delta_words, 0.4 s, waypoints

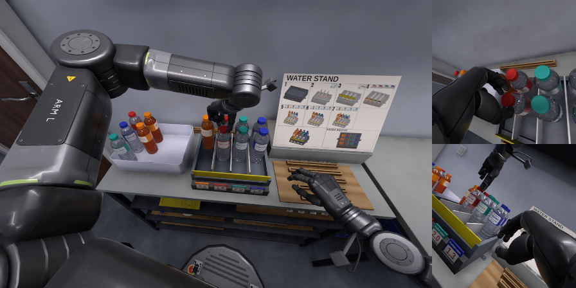R 243 437 226, -29 71 64, -29 -71 65, 16, tips 15 31 124, 24 62 126, 6 62 126, -10 40 66, -21 39 60. L 25 351 407, 0 100 0, 48 0 -88, 33, tips 15 -23 124, 24 -71 125, 6 -71 126, -10 -40 66, -22 -39 59. Base. Head 19 45. Camera 587, -1 74 67, 100 2 0

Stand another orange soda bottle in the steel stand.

R right 0 tipaway 0 open 1t500500500i500500500m500500500r500499500l500500500 L left 74 up 22 away 16 cw 11 open 1t500500500i500500500m500500500r500500500l500500500 B500500500
